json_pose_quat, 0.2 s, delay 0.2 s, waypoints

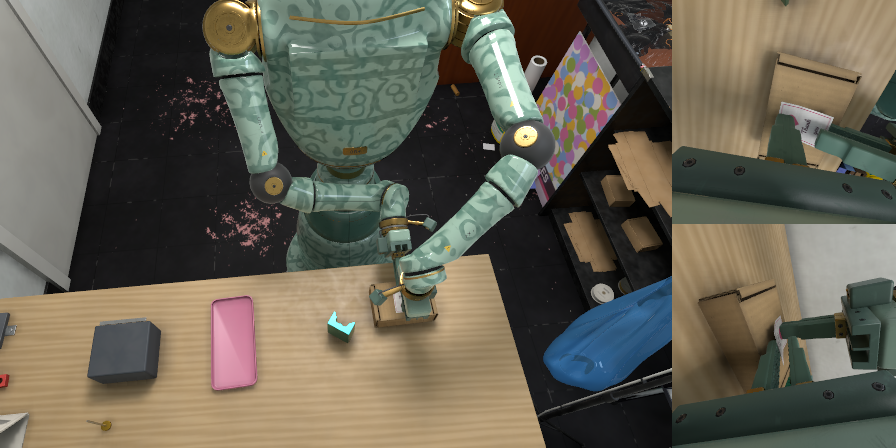R 459 73 68, 95 0 -31, 31 0 95, 12. L 509 76 62, 0 -1 -100, -100 -1 0, 0. Base. Camera 835 -124 1046, -49 6 -87, 11 99 0
{"right": {"position": [0.459, 0.073, 0.068], "rotation": [0.415, 0.572, 0.571, 0.418], "gripper": 0.012}, "left": {"position": [0.509, 0.076, 0.062], "rotation": [0.002, 0.712, -0.703, 0.002], "gripper": 0.000}, "base": [0.000, 0.000, 0.000]}

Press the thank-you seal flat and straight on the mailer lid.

{"right": {"position": [0.460, 0.073, 0.067], "rotation": [0.418, 0.570, 0.571, 0.418]}, "left": {"position": [0.508, 0.076, 0.057], "rotation": [0.004, 0.709, -0.705, 0.005]}, "base": [0.000, 0.000, -0.001]}
